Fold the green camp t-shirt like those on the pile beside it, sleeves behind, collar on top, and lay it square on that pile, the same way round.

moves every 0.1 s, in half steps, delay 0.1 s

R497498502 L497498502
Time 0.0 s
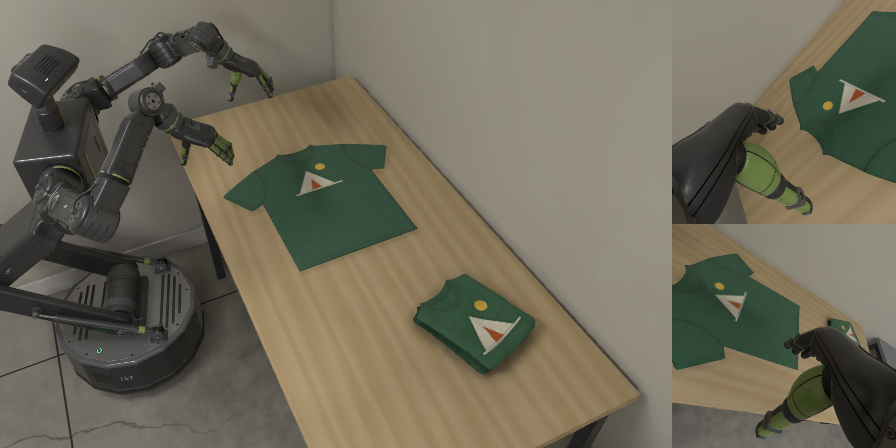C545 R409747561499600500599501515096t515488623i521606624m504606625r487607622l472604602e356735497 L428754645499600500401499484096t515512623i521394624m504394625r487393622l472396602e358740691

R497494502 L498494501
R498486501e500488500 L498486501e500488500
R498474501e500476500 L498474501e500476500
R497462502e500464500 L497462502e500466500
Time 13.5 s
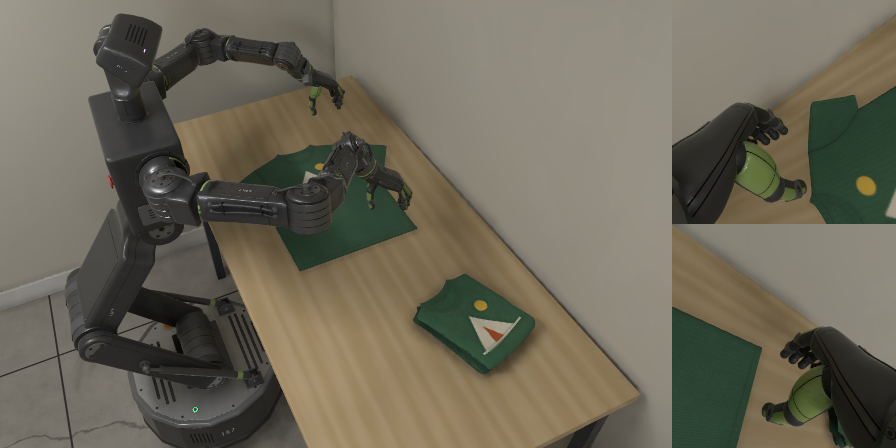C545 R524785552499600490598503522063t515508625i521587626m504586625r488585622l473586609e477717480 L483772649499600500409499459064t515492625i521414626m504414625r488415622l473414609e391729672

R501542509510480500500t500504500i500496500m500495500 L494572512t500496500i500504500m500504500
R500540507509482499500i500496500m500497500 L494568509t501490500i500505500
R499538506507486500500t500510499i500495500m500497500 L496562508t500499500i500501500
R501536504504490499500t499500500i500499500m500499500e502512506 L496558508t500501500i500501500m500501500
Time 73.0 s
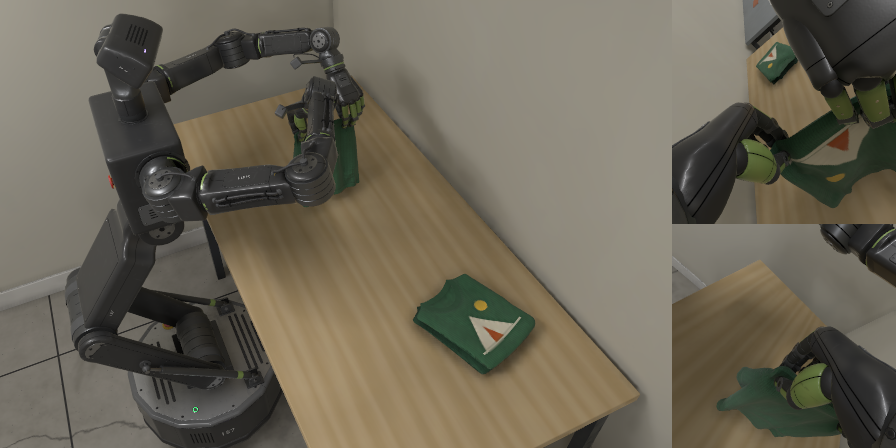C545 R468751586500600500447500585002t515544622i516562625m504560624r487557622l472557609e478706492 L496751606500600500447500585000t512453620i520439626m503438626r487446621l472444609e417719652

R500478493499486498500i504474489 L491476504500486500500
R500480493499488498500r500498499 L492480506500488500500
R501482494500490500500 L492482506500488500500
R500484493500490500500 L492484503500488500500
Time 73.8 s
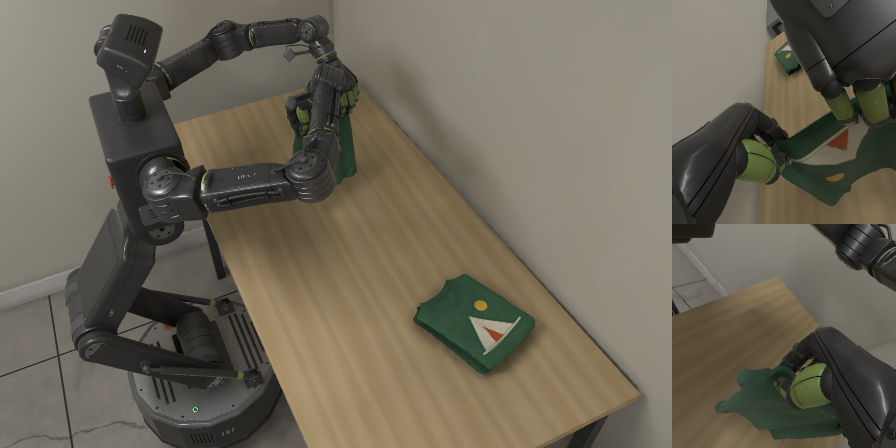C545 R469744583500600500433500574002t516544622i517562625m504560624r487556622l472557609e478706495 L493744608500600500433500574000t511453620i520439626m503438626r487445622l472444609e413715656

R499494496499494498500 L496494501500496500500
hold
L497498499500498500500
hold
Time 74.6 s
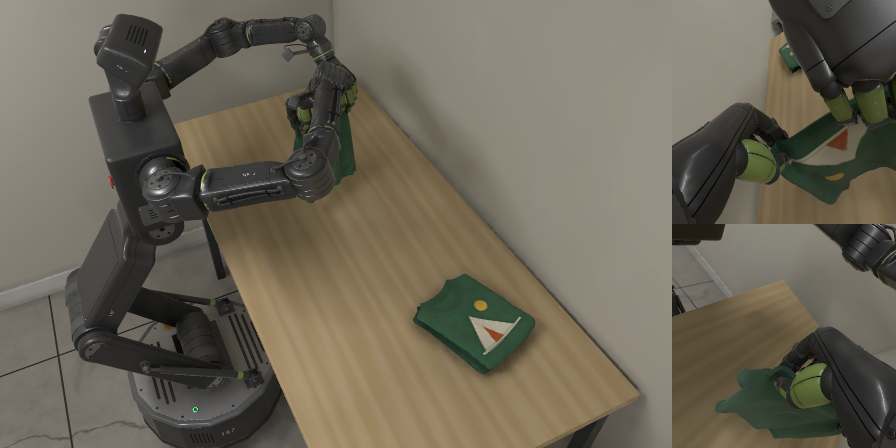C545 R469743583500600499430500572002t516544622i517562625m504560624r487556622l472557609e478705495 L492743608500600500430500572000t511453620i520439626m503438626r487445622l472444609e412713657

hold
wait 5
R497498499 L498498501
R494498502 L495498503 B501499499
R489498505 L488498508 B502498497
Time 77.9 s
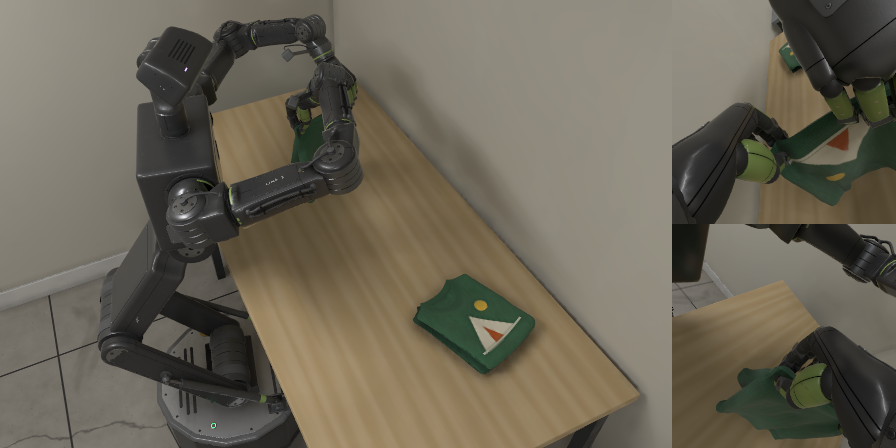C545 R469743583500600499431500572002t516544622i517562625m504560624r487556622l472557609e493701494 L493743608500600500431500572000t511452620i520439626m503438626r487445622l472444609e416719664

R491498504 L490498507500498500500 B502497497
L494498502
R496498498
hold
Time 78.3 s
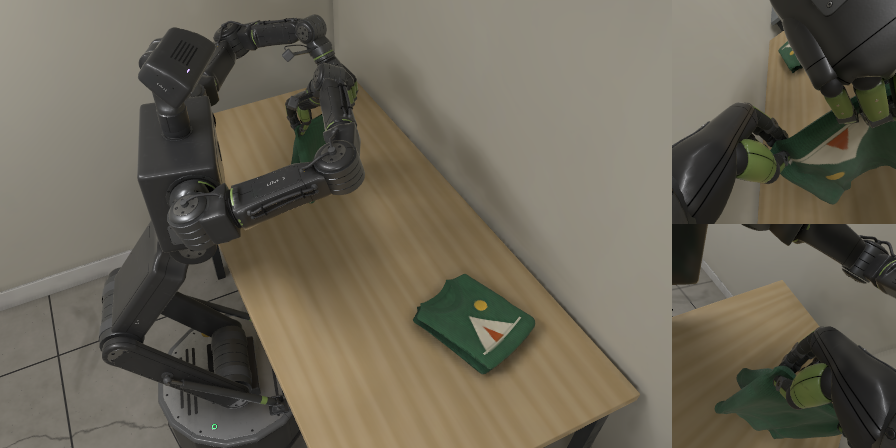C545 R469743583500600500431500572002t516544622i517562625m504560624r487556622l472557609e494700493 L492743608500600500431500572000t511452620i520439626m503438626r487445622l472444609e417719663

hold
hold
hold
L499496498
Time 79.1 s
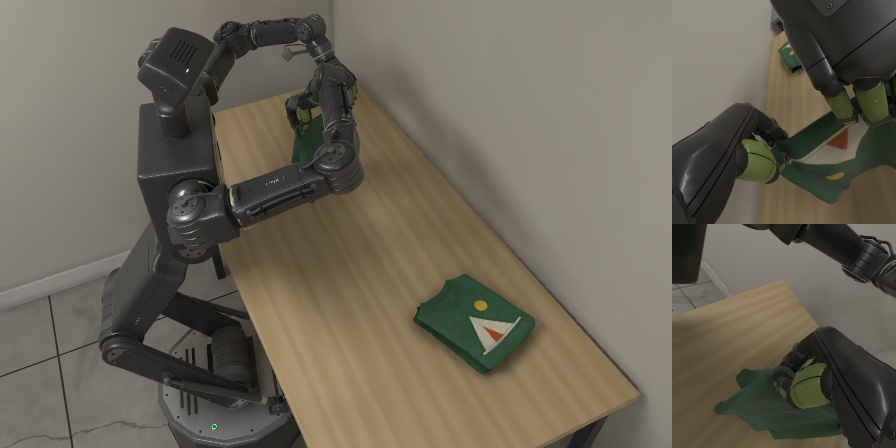C545 R469743583500600500431500572002t516544622i517562625m504560624r487556622l472557609e494700493 L492743608500600500431500572000t511452620i520439626m503438626r487445622l472444609e417719663

hold
L498498497
hold
hold
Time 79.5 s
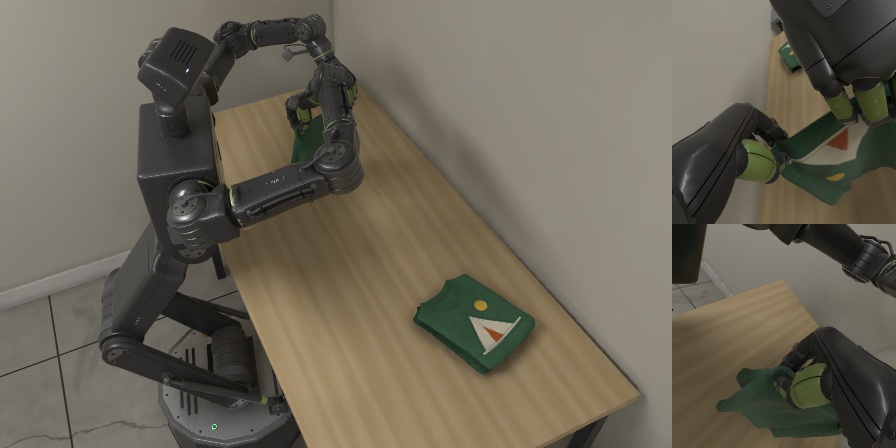C545 R469743583500600500431500572002t516544622i517562625m504560624r487556622l472557609e494700493 L492743608500600500431500572000t511452620i520439626m503438626r487445622l472444609e417719663

hold
hold
hold
hold
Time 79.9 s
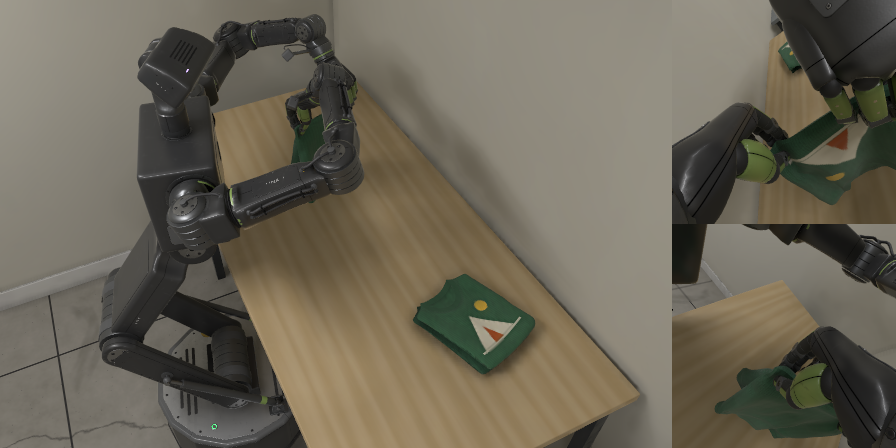C545 R469743583500600500431500572002t516544622i517562625m504560624r487556622l472557609e494700493 L492743608500600500431500572000t511452620i520439626m503438626r487445622l472444609e417719663

hold
hold
hold
hold
hold
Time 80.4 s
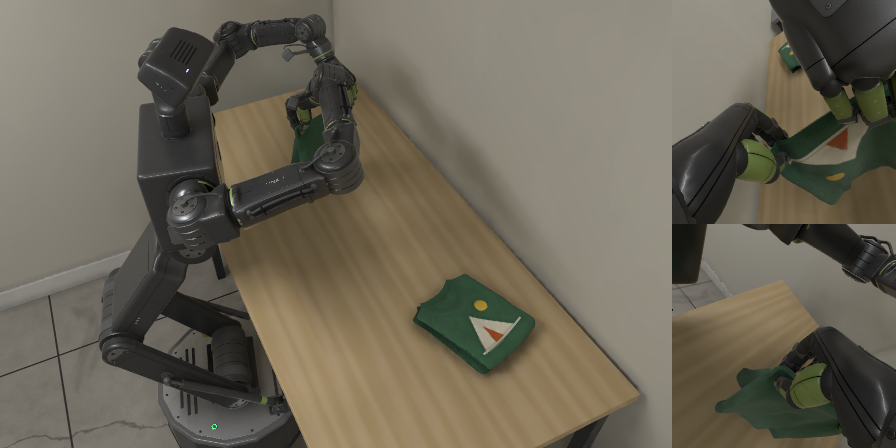C545 R469743583500600500431500572002t516544622i517562625m504560624r487556622l472557609e494700493 L492743608500600500431500572000t511452620i520439626m503438626r487445622l472444609e417719663

hold
B500499500
B502494500
B506486500
B510477500
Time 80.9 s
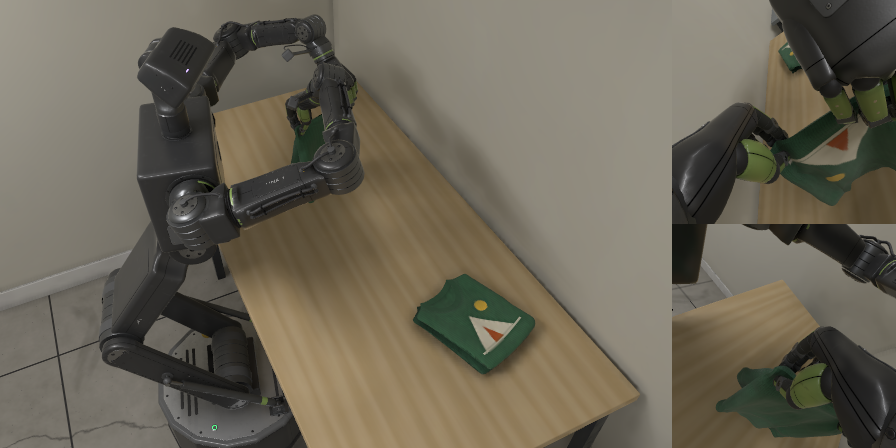C545 R470743582500600499431500572002t516544622i517562625m504560624r487556622l472557609e494700493 L493743608500600499431501572000t511452620i520439626m503438626r487445622l472444609e417719662

R505498489 B513468500
B517460500
B520453500
B522448499
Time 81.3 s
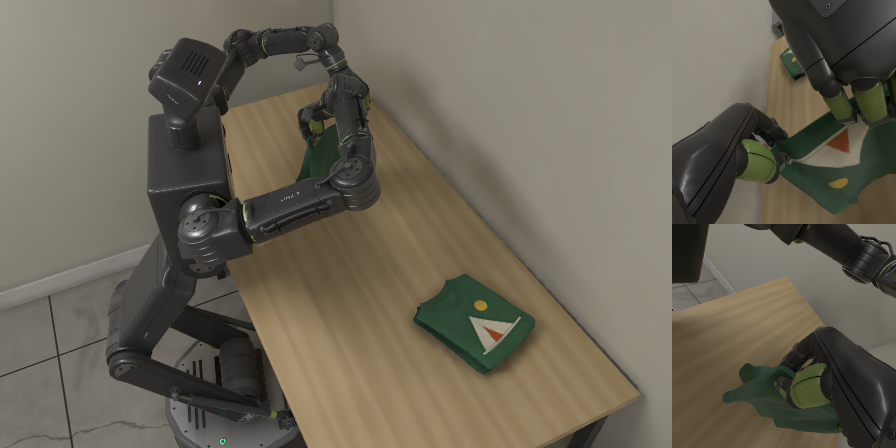C545 R480743568500600500431500572002t516544622i517562625m504560624r487556622l472557609e502700480 L502743593500600500431500572000t511452620i520439626m503438626r487445622l472444609e426718650

B523444499
B524440500
B526437500
B527436500
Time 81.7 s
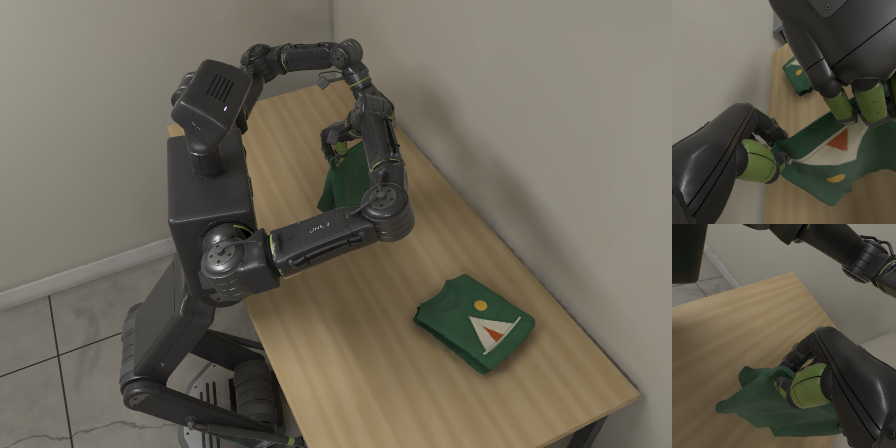C545 R494743546500600500431500572002t516544622i517562625m504560624r487556622l472557609e517700459 L517743571500600500431500572000t511452620i520439626m503438626r487445622l472444609e440719629

B526437500
B525439500
B524441499
B523445500
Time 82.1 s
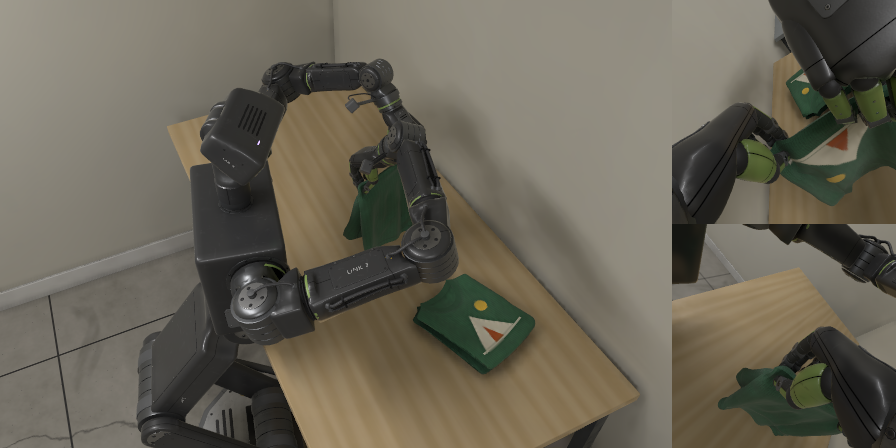C545 R511743521500600500431500572002t516544622i517562625m504560624r487556622l472557609e533700435 L534743546500600500431500572000t511452620i520439626m503438626r487445622l472444609e456719604

B520451500
B518457500
B515463499
B512471500
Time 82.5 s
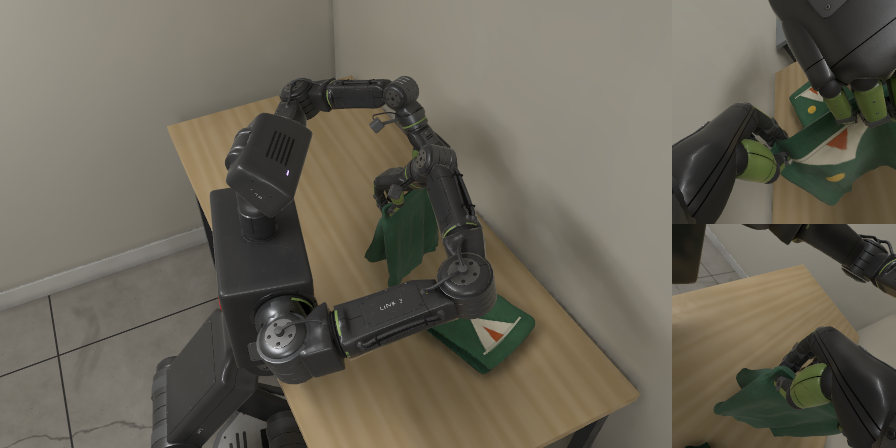C545 R524743502500600500431500572002t516544622i517562625m504560624r487556622l472557609e546700415 L547743527500600500431500572000t511452620i520439626m503438626r487445622l472444609e469719585

B508480500
B504490500
hold
hold
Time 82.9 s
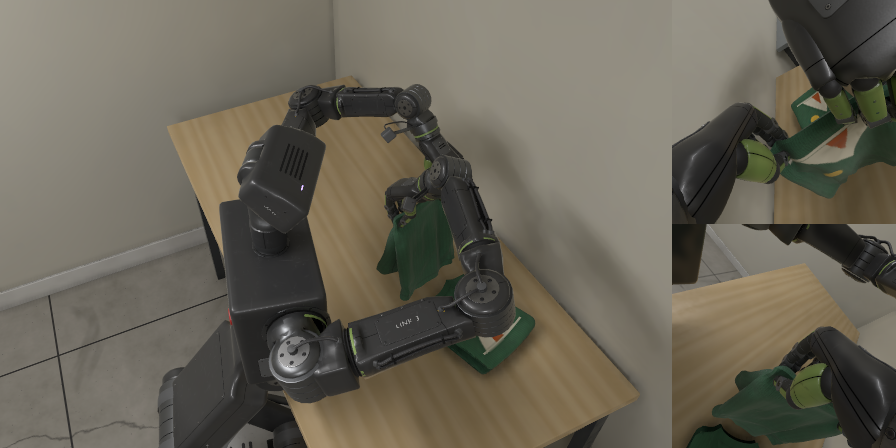C545 R528743495500600500431500572002t516544622i517562625m504560624r487556622l472557609e552700406 L551743520500600500431500572000t511452620i520439626m503438626r487445622l472444609e475719576

hold
hold
hold
hold
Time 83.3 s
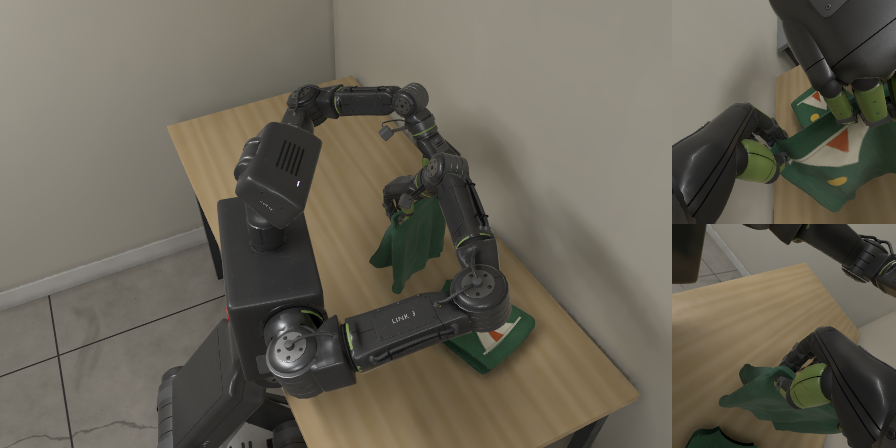C545 R528743496500600500431500572002t516544622i517562625m504560624r487556622l472557609e552700407 L551743522500600500431500572000t511452620i520439626m503438626r487445622l472444609e475719576

hold
hold
hold
hold
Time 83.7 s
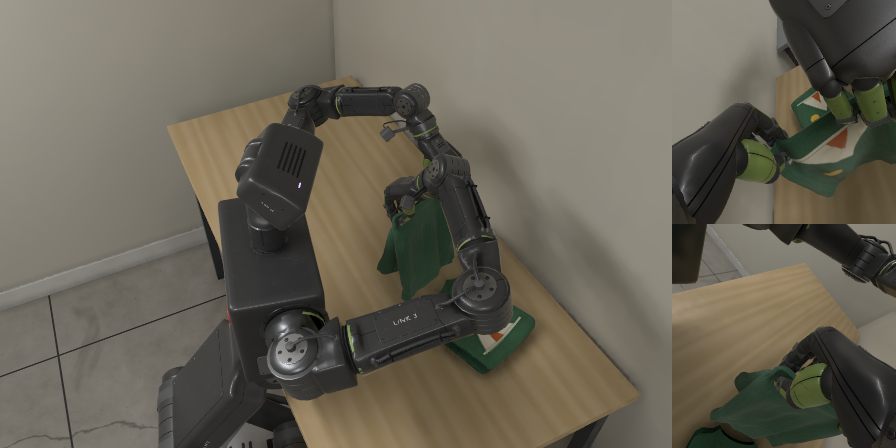C545 R528743496500600500431500572002t516544622i517562625m504560624r487556622l472557609e552700406 L551743521500600500431500572000t511452620i520439626m503438626r487445622l472444609e475719576

hold
hold
hold
hold
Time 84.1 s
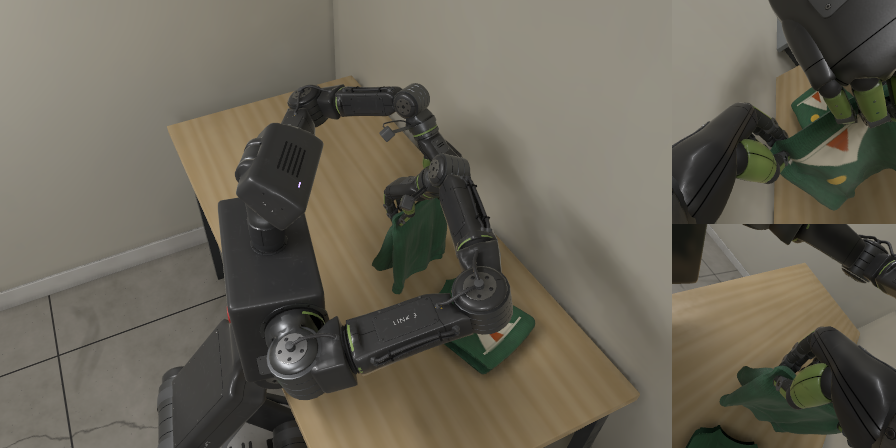C545 R528743496500600500431500572002t516544622i517562625m504560624r487556622l472557609e552700406 L551743521500600500431500572000t511452620i520439626m503438626r487445622l472444609e475719576

hold
hold
hold
hold
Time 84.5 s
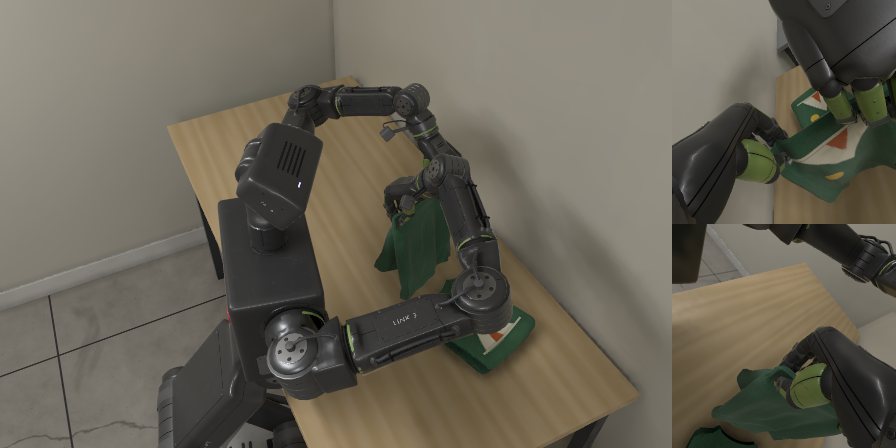C545 R528743496500600500431500572002t516544622i517562625m504560624r487556622l472557609e552700406 L551743521500600500431500572000t511452620i520439626m503438626r487445622l472444609e475719576

hold
hold
hold
hold
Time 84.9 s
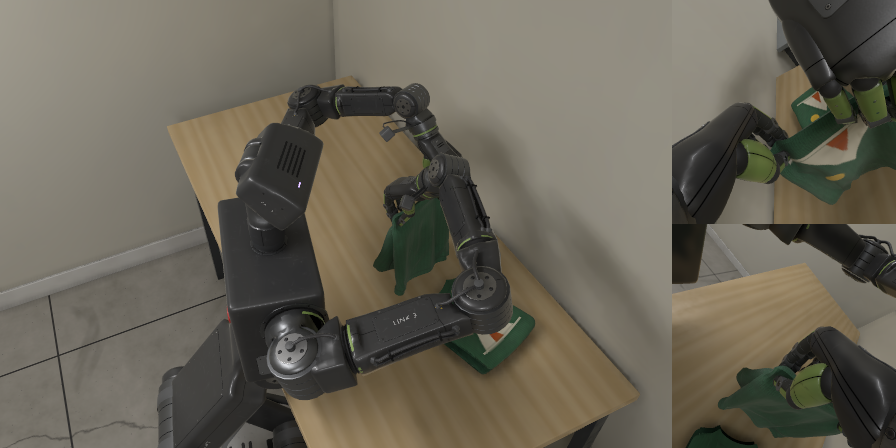C545 R528743496500600500431500572002t516544622i517562625m504560624r487556622l472557609e552700406 L551743521500600500431500572000t511452620i520439626m503438626r487445622l472444609e475719576

hold
hold
hold
hold
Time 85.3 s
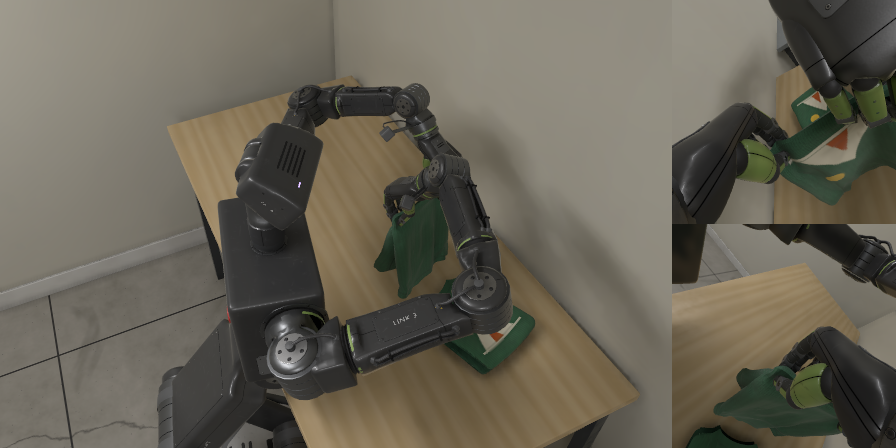C545 R528743496500600500431500572002t516544622i517562625m504560624r487556622l472557609e552700406 L551743521500600500431500572000t511452620i520439626m503438626r487445622l472444609e475719576

hold
hold
hold
hold
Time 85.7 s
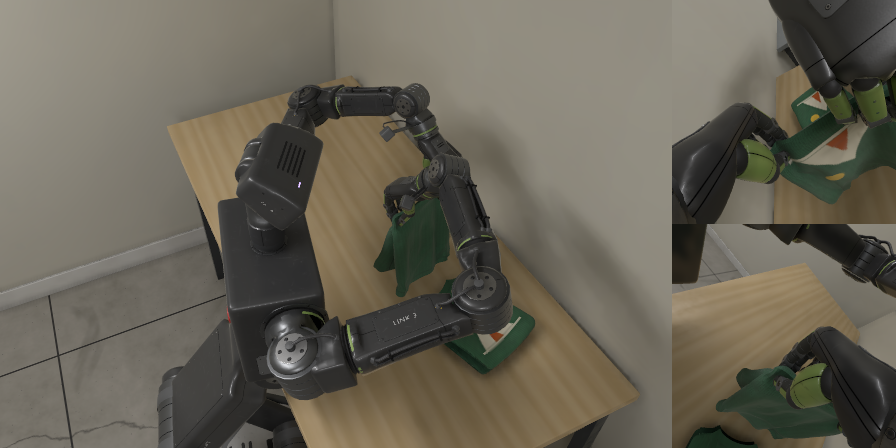C545 R528743496500600500431500572002t516544622i517562625m504560624r487556622l472557609e552700406 L551743521500600500431500572000t511452620i520439626m503438626r487445622l472444609e475719576

hold
hold
hold
hold
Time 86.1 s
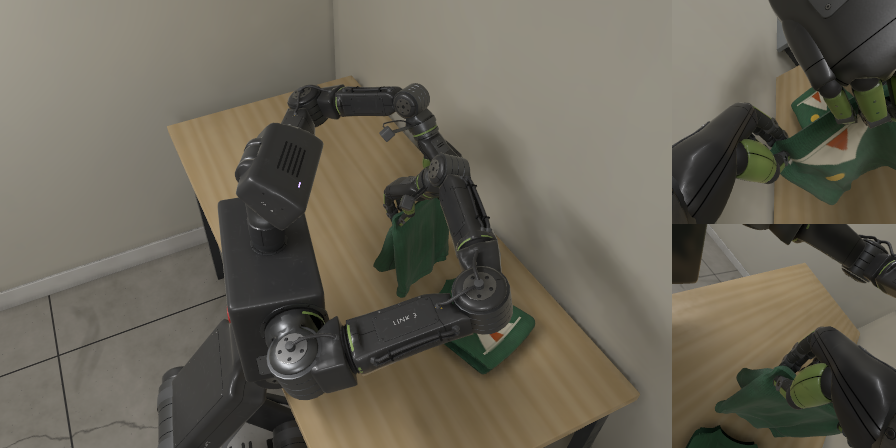C545 R528743496500600500431500572002t516544622i517562625m504560624r487556622l472557609e552700406 L551743521500600500431500572000t511452620i520439626m503438626r487445622l472444609e475719576

hold
hold
hold
hold
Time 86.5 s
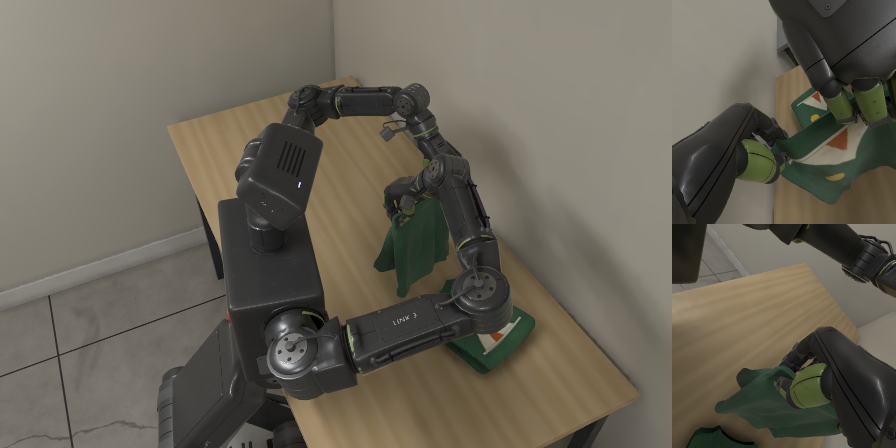C545 R528743496500600500431500572002t516544622i517562625m504560624r487556622l472557609e552700406 L551743521500600500431500572000t511452620i520439626m503438626r487445622l472444609e475719576

hold
R501502494 L501502494
R502508492 L502508492
R504512488 L504512488
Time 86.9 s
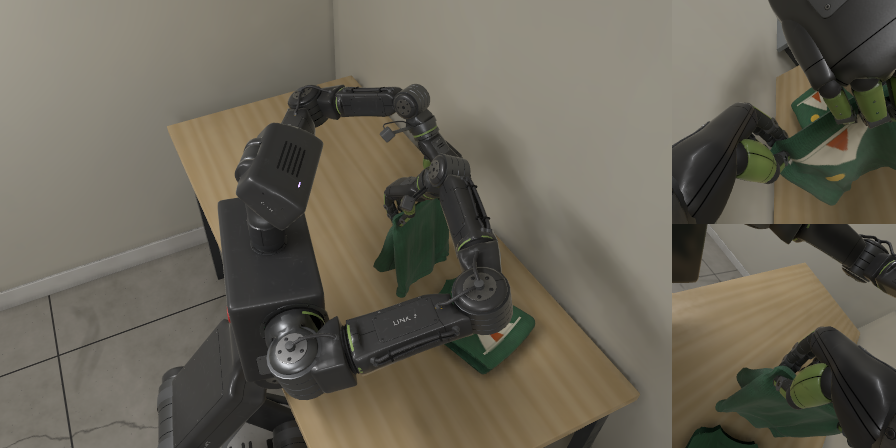C545 R528744496500600500431500572002t516544622i517562625m504560624r487556622l472557609e552700406 L551744521500600500431500572000t511452620i520439626m503438626r487445622l472444609e475719576

R505512487 L505512487
R506514484 L507512485
R506516484 L509514484
R509516482 L510516483
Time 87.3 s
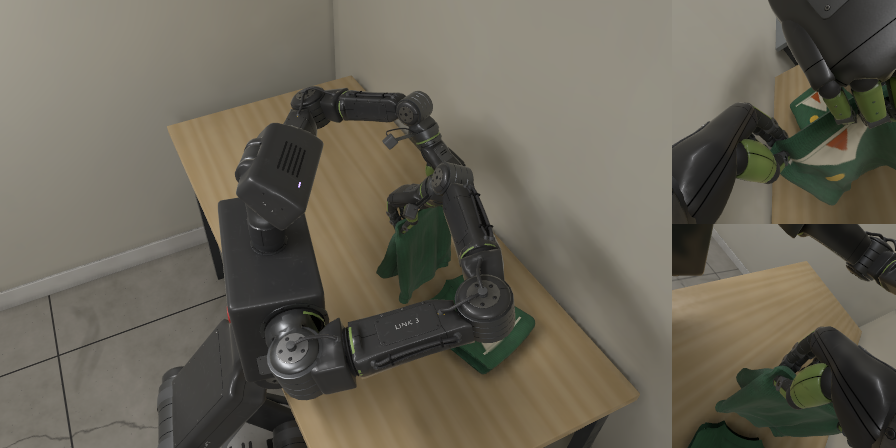C545 R530747493500600500431500572002t516544622i517562625m504560624r487556622l472557609e553703404 L553747518500600500431500572000t511452620i520439626m503438626r487445622l472444609e477720576

R512514479 L514514481
R516512477 L516512477
R517512476 L517512476
R521512474 L522512475
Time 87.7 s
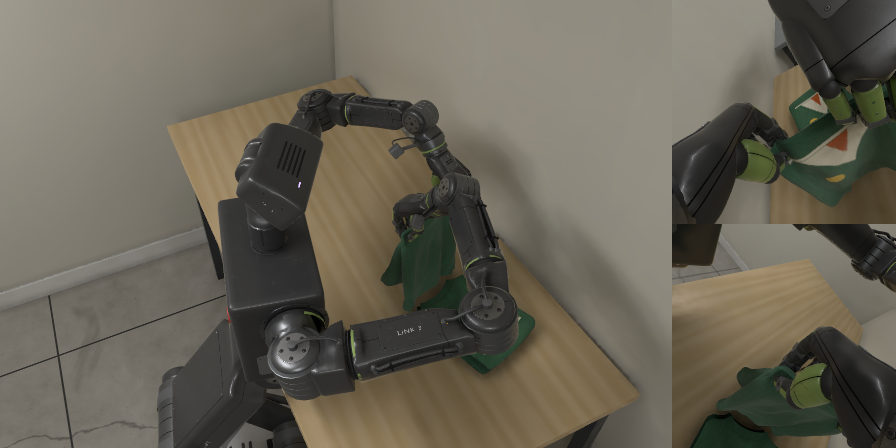C545 R533751489500600500431500572002t516544622i517562625m504560624r487556622l472557609e554705400 L556751514500600500431500572000t511452620i520439626m503438626r487445622l472444609e481721575

R522512472e502504479 L523510474
R522512472e502506479 L522512472
R522512472 L522512472
R522512472 L522512472
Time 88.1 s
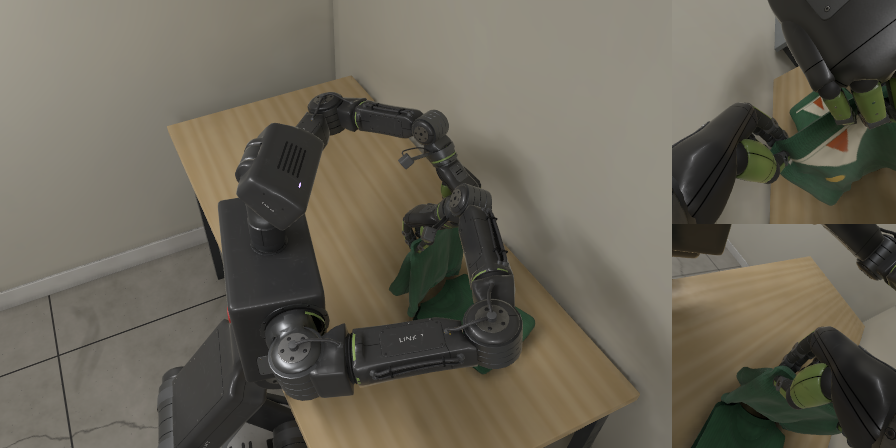C545 R538754484500600500431500572002t516544622i517562625m504560624r487556622l472557609e555707395 L561754509500600500431500572000t511452620i520439626m503438626r487445622l472444609e487722572

R522512472 L522512472
R521512474 L521512474
R521514474 L522512475
R520514476 L520514476
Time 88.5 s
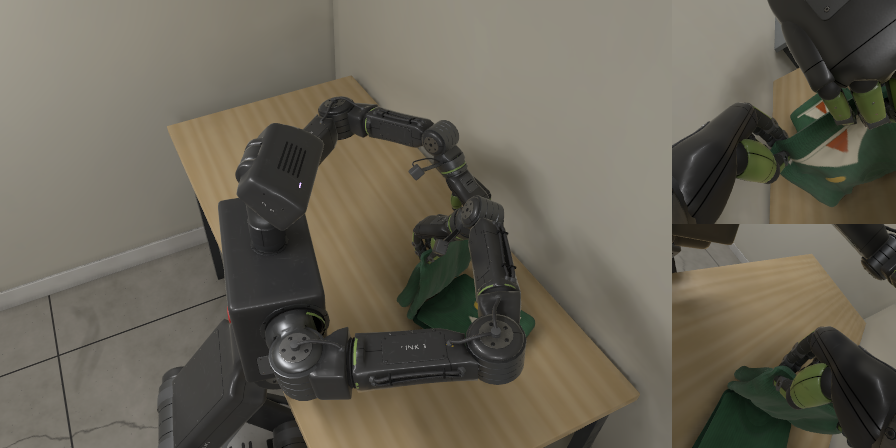C545 R543757478500600500431500572002t516544622i517562625m504560624r487556622l472557609e555711390 L566757504500600500431500572000t511452620i520439626m503438626r487445622l472444609e493723569

R520514476 L517514476
R517514479 L517514479
R515514480e499502484 L515514480
R514514481e498502487 L515514483e517502486
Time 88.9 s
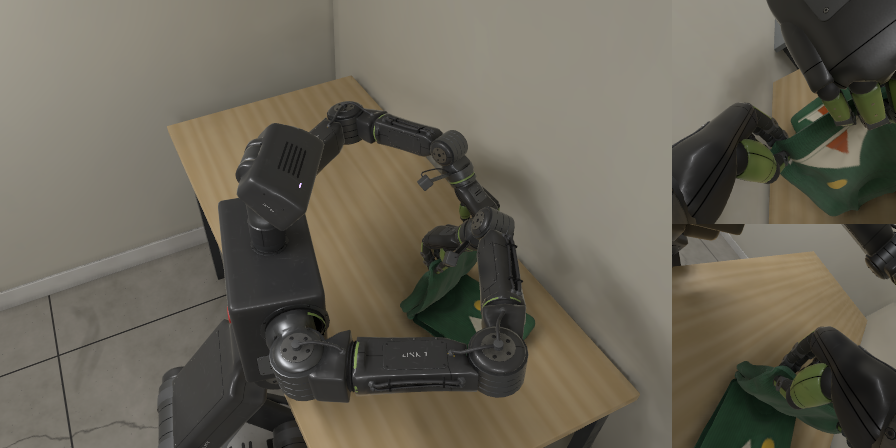C545 R548761474499600500431500572002t516544622i517562625m504560624r487556622l472557609e556713386 L571761499500600500431500572000t511452620i520439626m503438626r487445622l472444609e499724566

R512512482e499510488 L513512484e517498486
R510512486 L510510486
R508510487 L508510487
R506510488 L508510490
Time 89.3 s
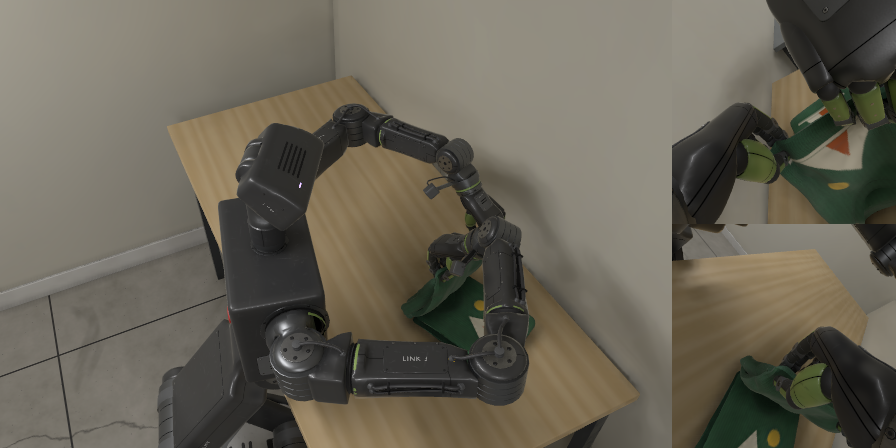C545 R551764471499600500431500572002t516544622i517562625m504560624r487556622l472557609e555715383 L574764496500600500431500572000t511452620i520439626m503438626r487445622l472444609e502725564

R506506491 L506506491
hold
hold
hold
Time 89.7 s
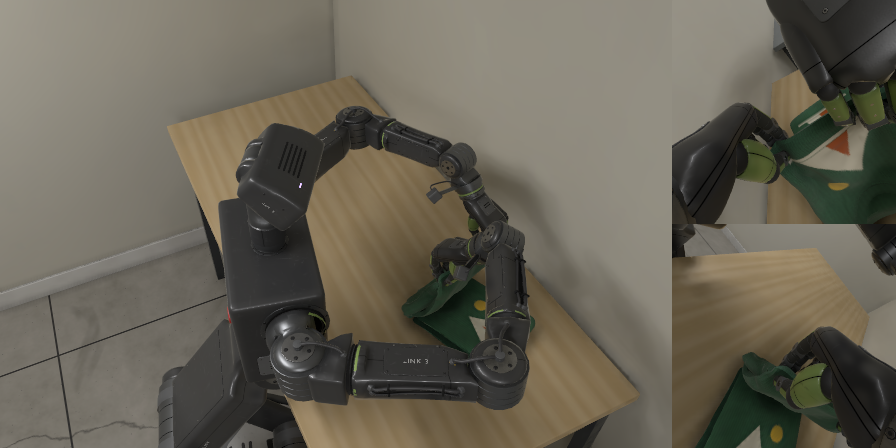C545 R552765470500600500431500572002t516544622i517562625m504560624r487556622l472557609e555716382 L575766495500600500431500572000t511452620i520439626m503438626r487445622l472444609e503726563

hold
R498498497
L498498497
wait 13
R499502496 L502500496
R504506492 L504504492
R508508490 L506508488
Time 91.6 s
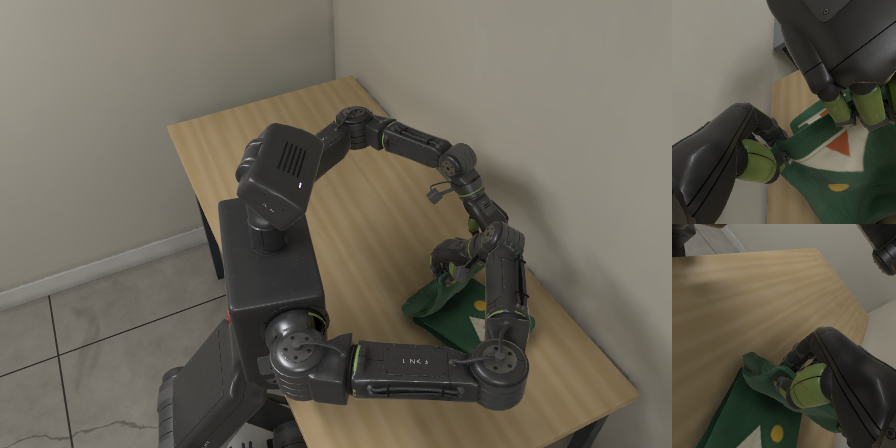C545 R552766469500600500431500572002t516544622i517562625m504560624r487556622l472557609e555716382 L575766494500600500431500572000t511452620i520439626m503438626r487445622l472444609e504726562

R506510488 L509510489
R508512487 L508512487
R510512486501500502500 L510512486
R511514485 L511514485501500502500
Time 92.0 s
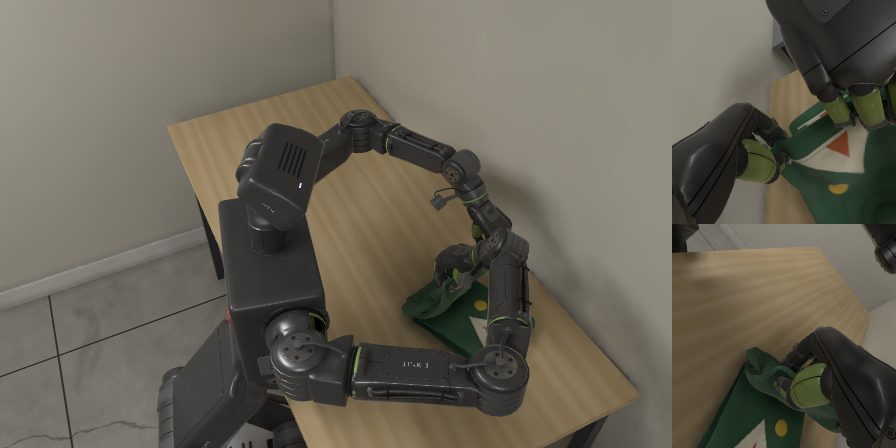C545 R554769467499600500431500572002t516544622i517562625m504560624r487556622l472557609e555718380 L577769492500600500431500572000t511452620i520439626m503438626r487445622l472444609e506727561

R512516482504500502500 L513516484504500502500
R514518481504500502500 L514516481505500504500
R515518480505500504500 L515518480505500504500
R515520480505500504500 L515520480505500504500
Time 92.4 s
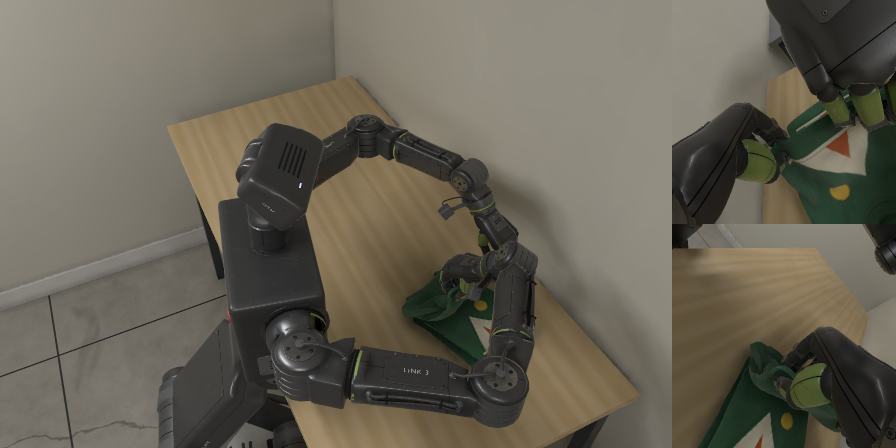C545 R557773464497600502431497572002t516544622i517562625m504560624r487556622l472557609e555722377 L580773489497600503431496572000t511452620i520439626m503438626r487445622l472444609e510728557

R518520480505500504500e498516490 L516522481505500504500
R516522481505500504500e496514488 L516522481
R516524481 L516522481504500502500
R517524479502500503500 L517524479505498504500
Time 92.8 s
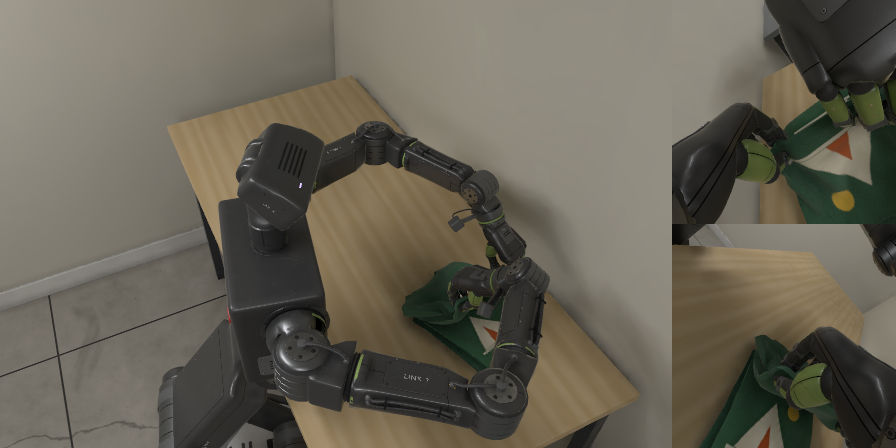C545 R561778460494600506431491572002t516544622i517562625m504560624r487556622l472557609e554725374 L584778485495600506431492572000t511453620i520439626m503438626r487445622l472444609e515729551

R517524479505500504500 L518522477505498504500
R520524479506500505500 L518524480505500504500
R518524480505500504500 L518524480505500504500
R518524480505500504500 L518524480505500504500
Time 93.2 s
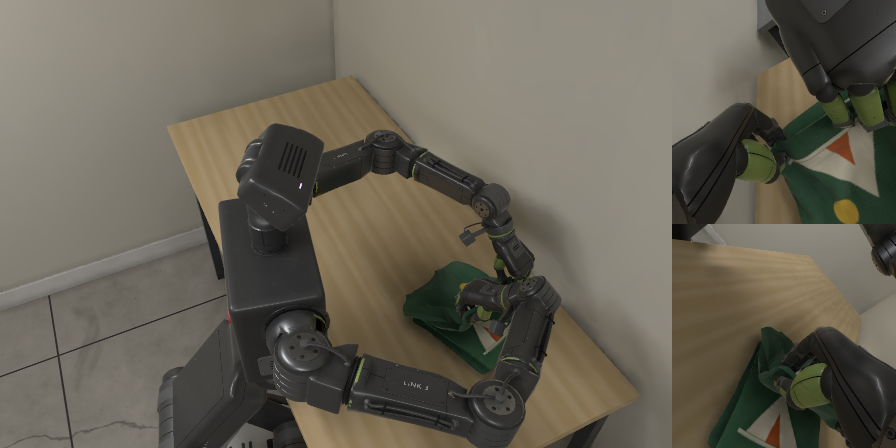C545 R565784455490599509431487571002t516544622i517562625m504560624r487556622l472557609e553730372 L589784481491599509431487571000t511453621i520439626m503438626r487445622l472444609e520731545

R518524480503500505500 L516522481505500504500
R518522480503502505500 L515522480505500504500
R516522481504502502500 L515522480503500505500
R514522481504500502500 L516522481502500503500
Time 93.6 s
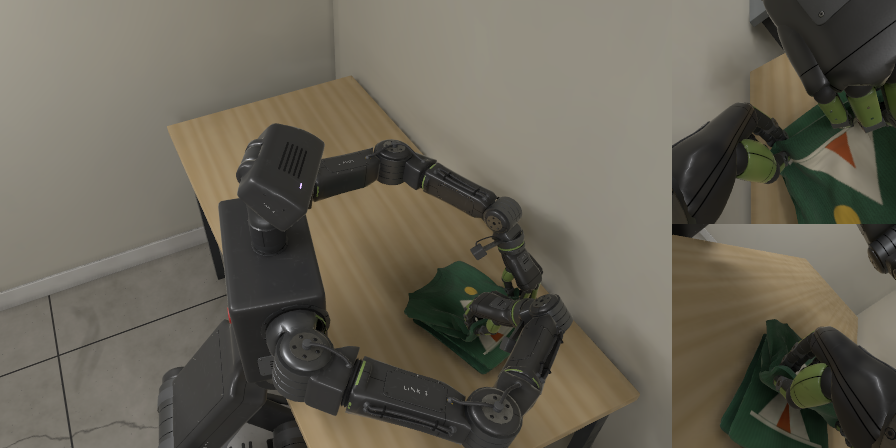C545 R570789451487598513432482571002t516544622i517562625m504560624r487556622l472557609e552735371 L592789476488598513432482571000t511453621i520439626m504438626r487445622l472444609e524733537

R513520484504500502500 L515520483504500502500
R513518484504500502500 L513516484504500502500
R513516484502500503500 L511516485504500502500
R513514486502500503500e501506509 L513514486504500502500
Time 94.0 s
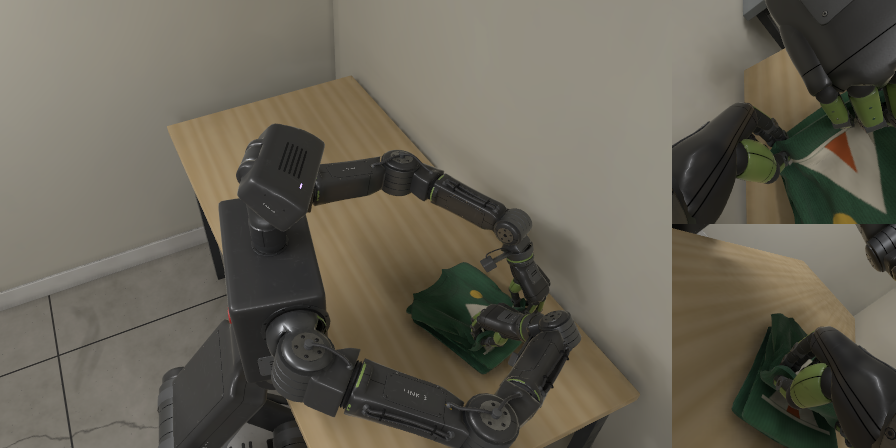C545 R573794448485598516433478571002t516544621i517562625m504560624r487556622l472557609e551738370 L596794473485598515432479571000t511453621i520439626m504438626r487445622l472444609e528735529

R511512488504500502500e503502508 L511512488504500502500
R509510489504500502500e499510506 L509510489
R508510490e501510509 L508510490501500502500
R506508491501500502500 L506508491501500502500i500526488
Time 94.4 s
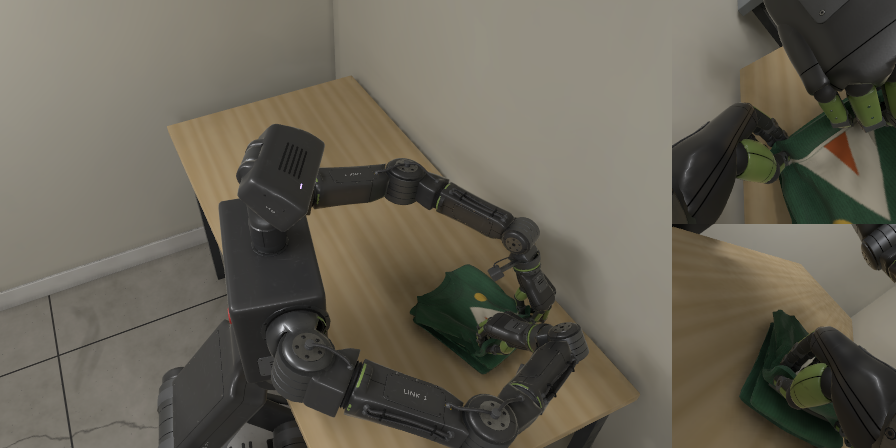C545 R575797445483597518433475570002t516544621i517563625m504560625r487556622l472557609e551740371 L599797470483597517433476570000t511453621i520439626m504438626r487445622l472444609e530736523

R504504492t505534479 L504506492503500501500
R502502496
Rm500488495 L499500498500500500500
Rl501499500
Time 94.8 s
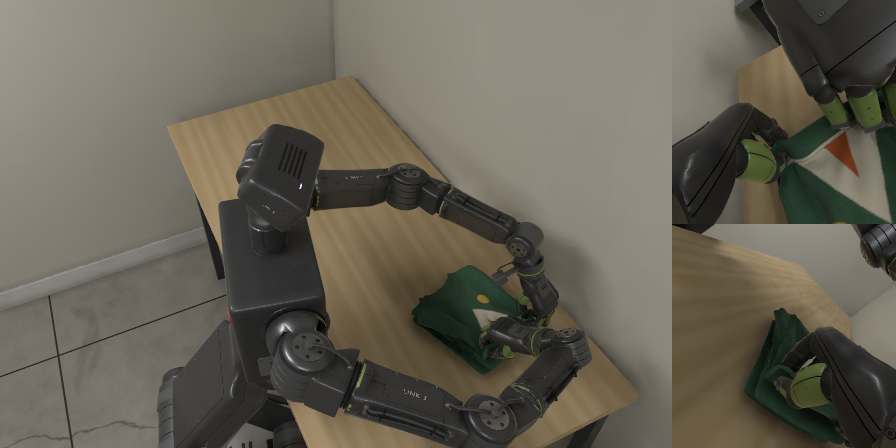C545 R577798444482597519433474570002t516545622i517563626m504560625r487556622l472557609e551741372 L600798469483597519433474570000t511453621i520439626m504437626r487445622l472444609e531736519

Rm501488495
hold
Rt505534478
hold
Ri503472488
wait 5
R499498498t504532481i502474490m500489495 L500498500t509470482i499525489m501515493
R501498497t503528484i502476491m500490496 Lt507485492i500516494m501510495r500498500l500497500
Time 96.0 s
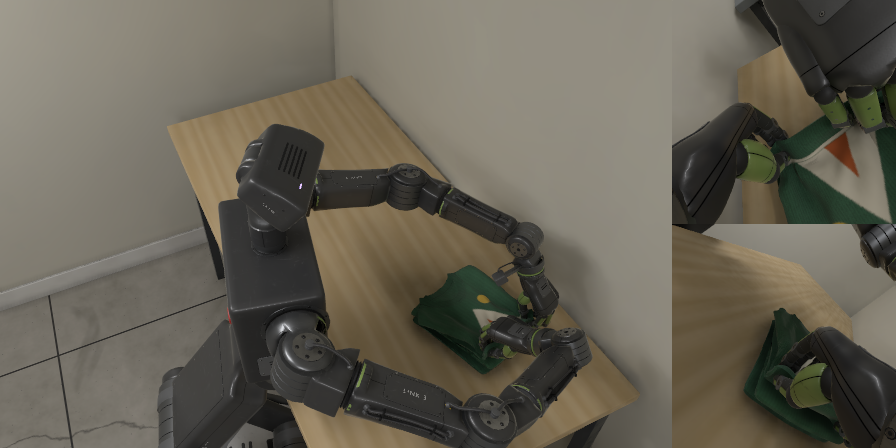C545 R577798444482597519433474570002t517545622i518563626m504560625r487556622l473557609e551741372 L600798469482597519433474570000t511453621i520439626m504437626r487445622l472444609e531736519

R501496497t502520490i502481493m500492497r501500500l500501500 L501496497t504505502i499505499m500504498r501494500l500494500
R501496497t499501499i502492497m501499499r500505500l499506500 L499496496t502516504i497498500m500500499r501492500l500493500
R502496496500500500500t498487502i501501499m501504500r500509500l499509500 L499496496t503519504i498496500m500498499r500492500l500492500
R502496496t497486502l500507500 L501496497t502516502i498496499
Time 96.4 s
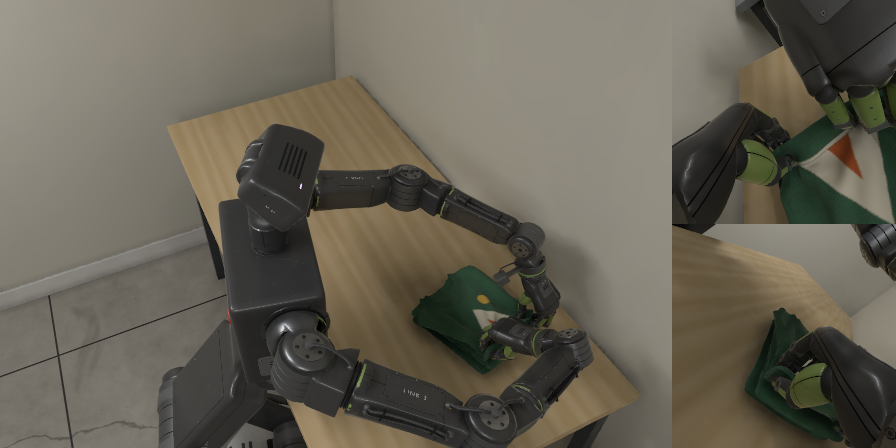C545 R577798443482597519433474570005t518541623i521562626m504560625r487559622l472560609e551741372 L601798468482597519433474570009t514463624i522439626m504438625r488439622l472438609e531736518

Rt497483501i500507500m500508500r500508500l500508500 L501494497t501512501i499493500m500494500r500494500l501493500
R499494498m500505500 L501494497t500504500i500496500m500496500
R501494497t500492500i500507500m500507500r500506500l500508500 Lt499503499i501494500m500494500r500494500l500494500
R501496497i500505500m500505500r500505500l500506500 L499496498t499502499m500495500r500495500l500495500
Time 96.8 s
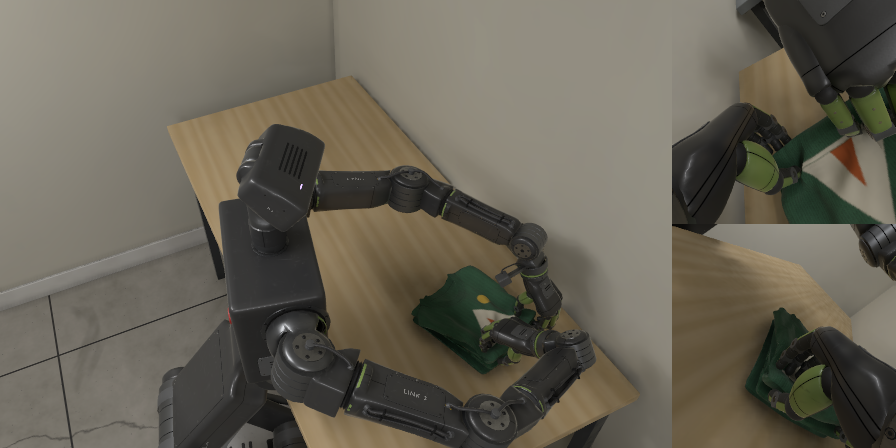C545 R578797442482597519433474570029t514524624i521568625m504568625r487568622l472569610e551740372 L601797467482597519433474570028t516476625i521432625m504433625r488432622l473430609e532736516

R502496499t501496500i500506500m500506500r500506500l500507500 L501496497t500505500i500494500m500494500r500494500l500494500
R502496499t500495500i500505500m500506500r500506500l500506500 L501496497t500505500i500495500m500495500r500495500l500495500
R502494499t500495500i500505500m500506500r500506500l500506500 L501496497t500506500i500494500m500494500r500494500l500494500
R499496498 L501494497
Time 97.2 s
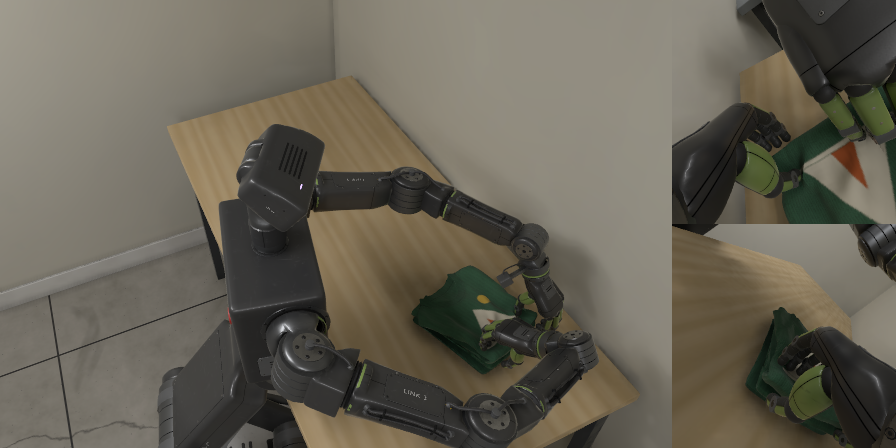C545 R579797441482597519433474570041t515519624i521575625m504575625r487575622l472578610e551740372 L602797466482597519433474570040t515480624i521426625m504426625r487425622l472423609e532736515

R499496498i500502500
R501496497 L500496500
R501494497 L500496500
R501494497 L501494497
